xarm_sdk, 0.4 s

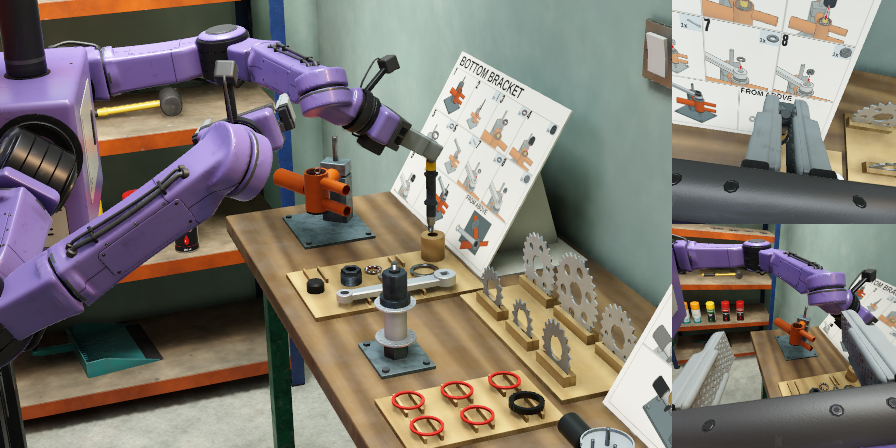R 363 -306 1215, 16 99 -7, 95 -13 29, 94. L 664 -41 1059, 82 13 -55, 16 -99 0, 12. Camera 288 -1708 1645, 12 92 -38, 99 -15 -4
right.set_servo_cartesian([362.8, -306.1, 1215.1, 103.6, -72.8, 158.1])
right.set_gripper_position(850)
left.set_servo_cartesian([663.9, -41.0, 1059.2, -179.7, -56.5, 8.9])
left.set_gripper_position(105)

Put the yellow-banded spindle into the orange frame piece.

right.set_servo_cartesian([362.5, -305.9, 1215.1, 103.7, -72.8, 157.9])
left.set_servo_cartesian([609.2, 1.8, 1113.8, -179.8, -56.7, 9.1])
left.set_gripper_position(0)
